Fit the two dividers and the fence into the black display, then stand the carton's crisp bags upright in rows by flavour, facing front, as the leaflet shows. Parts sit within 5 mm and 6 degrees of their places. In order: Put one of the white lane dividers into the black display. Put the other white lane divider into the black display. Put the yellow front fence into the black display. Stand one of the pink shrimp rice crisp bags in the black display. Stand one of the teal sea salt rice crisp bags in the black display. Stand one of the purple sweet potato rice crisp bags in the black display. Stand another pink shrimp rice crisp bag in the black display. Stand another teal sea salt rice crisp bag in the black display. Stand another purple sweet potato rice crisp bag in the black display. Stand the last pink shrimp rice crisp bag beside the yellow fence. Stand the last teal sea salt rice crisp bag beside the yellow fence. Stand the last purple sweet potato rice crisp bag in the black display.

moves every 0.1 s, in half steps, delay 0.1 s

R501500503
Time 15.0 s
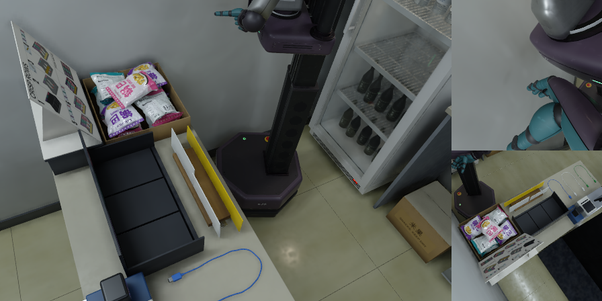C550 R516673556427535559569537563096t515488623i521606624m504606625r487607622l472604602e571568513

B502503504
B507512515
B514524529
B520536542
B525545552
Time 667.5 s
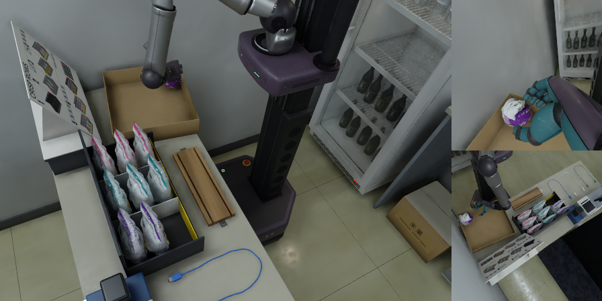C550 R456721533461562568587500550050t515515624i521579625m504579625r487580622l473582609e470610505

R502476513497466481500t500494500i500506500m500506500r500506500l501503500
R502474513498462479500t500495500i500504500m500505500r500505500l500504500
R502474513498462477500t500495500i500505500m500505500r500505500l500504499e516466511
R501474514498462477500t500495500i500505500m500505500r500505500
R501476514498462477500t500494500i500506500m500506500r500506500l500505498
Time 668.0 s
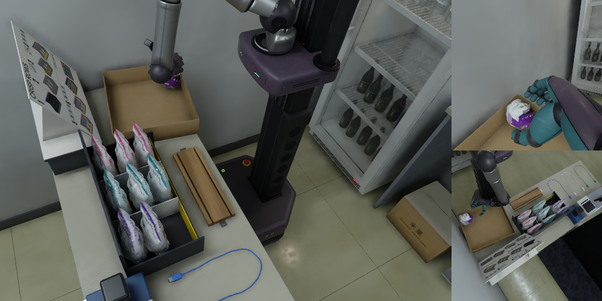C550 R456717535455568557572491568064t515507624i521586625m504587625r487587622l473589609e473603506

R501474514498462479500t500495500r500505500l500505498
R501474514498460479500t500494500i500505500m500505500r500506500l500506498
R499474514496460479500t500494500i500505500m500505500r500505500l500505498
R499474514498462477500t500494500i500506500m500506500r500506500l500505498
R499474514498462477500t500495500i500505500m500505500r500505499l500504498
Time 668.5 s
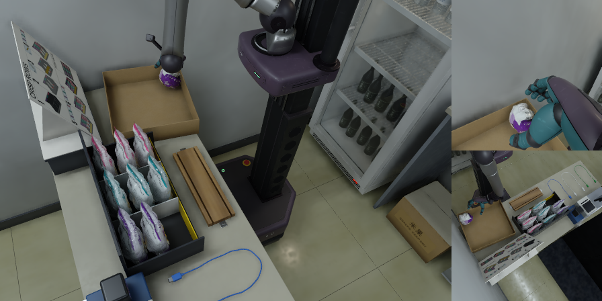C550 R455712537452576544550483585079t515500624i521594625m504594625r487595622l472596607e478594509

R499474514498462477500t500495500i500505500m500506500r500506499l499504498
R499474514496460479500t500495499i500505499m500506500r500505500l500503498
R499474516496462479500t500495499i500505499m500506500r500506500l499505497
R499474516498462479500t500495499i500505499m500505500r500505500l499506497
R497474514498462479500t500494498i500505498m500505499r500505499l500504498
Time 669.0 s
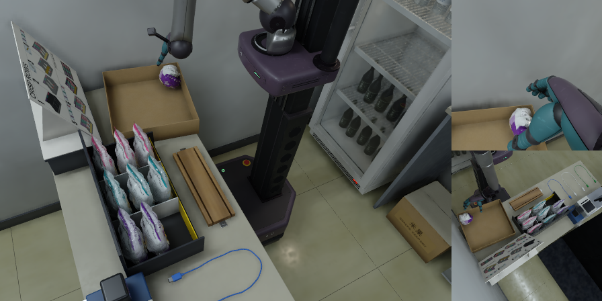C550 R455707540456586526517479596096t515491624i521603625m504604625r487604622l473600605e486584512

R497474514498460479500t500497498m500504498r500504498l499506496
R499474514498460477500t500494497i500508496m500506497r500505497l500506496
R499474514498462479500i500507496r500504497l500504497
R500476512497466481500t500494497i500511494m500505497r500505497l500504497
R500480510497472483500l500504497
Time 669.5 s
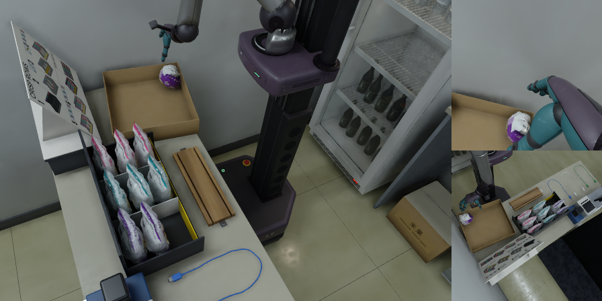C550 R454702542465593513485481597096t515483620i521608623m504611623r487612619l473606601e495575516

R501488506498482489500
R502494502
hold
Rl499504497
hold
